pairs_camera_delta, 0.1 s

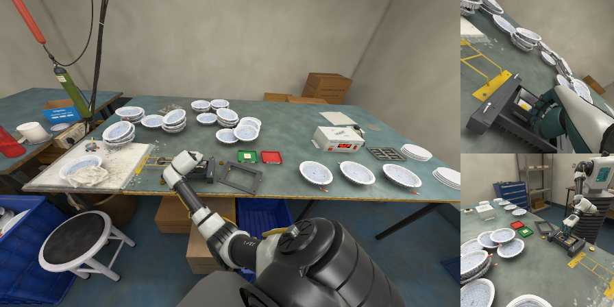R -192 71 788, -5 62 78, 1 -78 62, 0, tips 16 38 122, 22 53 123, 6 53 123, -10 40 63, -21 39 56. Base. Head -45 38. Camera 643, 5 -75 -66

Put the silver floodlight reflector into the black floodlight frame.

position x=+0 y=+4 z=+1 rotation rx=-1.6 ry=-0.1 rz=-0.1 grip=+2 thumb thumb_x=+0 thumb_y=+2 thumb_z=+0 index index_x=+1 index_y=+3 index_z=+1 middle middle_x=+0 middle_y=+0 middle_z=+1 ring ring_x=+0 ring_y=+1 ring_z=+0 little little_x=+0 little_y=+0 little_z=+0 | base forward=+0 left=+0 turn_left=+0.0
